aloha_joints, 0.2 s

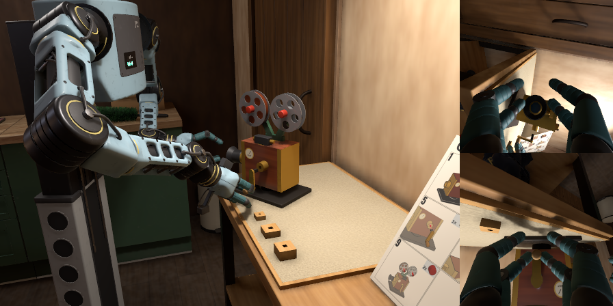R joints 28 58 -79 118 7 -24 -49, 393 -83 48, 50 58 -64, -76 65 -1, 32, tips 19 -24 131, 19 24 131, -19 13 131, -19 -13 131. L joints -16 45 -70 119 -82 -82 -64, 300 172 93, 97 15 -20, 17 19 97, 37, tips 19 27 131, 19 -27 131, -19 -26 131, -19 27 131. Torso joints 827. Base. Camera 446 -983 456, -9 95 -31, 100 8 -5
[-0.271, 0.791, -1.230, 2.080, -1.427, -1.439, -1.109, 0.33, 0.019, 0.027, 0.131, 0.019, -0.027, 0.131, -0.019, -0.026, 0.131, -0.019, 0.027, 0.131, 0.491, 1.021, -1.385, 2.056, 0.122, -0.412, -0.847, 0.29, 0.019, -0.024, 0.131, 0.019, 0.024, 0.131, -0.019, 0.013, 0.131, -0.019, -0.013, 0.131, 0.827, 0.000, 0.000, 0.000]

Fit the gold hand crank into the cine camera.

[-0.271, 0.791, -1.230, 2.080, -1.427, -1.439, -1.109, 0.33, 0.019, 0.026, 0.131, 0.019, -0.027, 0.131, -0.019, -0.026, 0.131, -0.019, 0.027, 0.131, 0.495, 1.021, -1.386, 2.056, 0.126, -0.412, -0.850, 0.29, 0.019, -0.024, 0.131, 0.019, 0.025, 0.131, -0.019, 0.001, 0.126, -0.019, -0.001, 0.126, 0.827, 0.000, 0.000, 0.000]
